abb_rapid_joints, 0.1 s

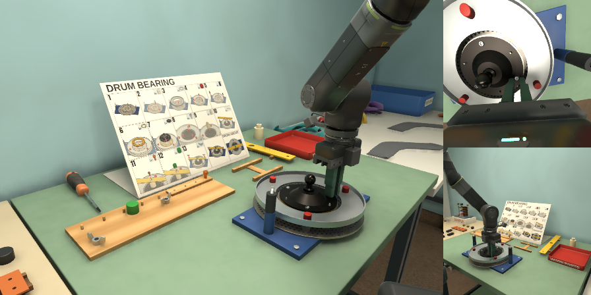R joints 53 33 107 0 41 164, 239 -349 903, -1 1 -100, -60 -80 0, 13. Torso joints 464. Base. Camera 320 348 1239, 24 -91 -34, -96 -27 2
MoveAbsJ [53.0,33.0,106.6,-0.5,41.2,164.5], vmax, fine, tool0;
g_MoveTo 12.6;
Set_torso [464.4];
Set_base [0.0,0.0,0.0];

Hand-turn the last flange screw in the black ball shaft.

MoveAbsJ [53.2,33.0,106.5,-0.1,41.0,161.1], vmax, fine, tool0;
g_MoveTo 22.5;
Set_base [0.1,0.0,0.0];
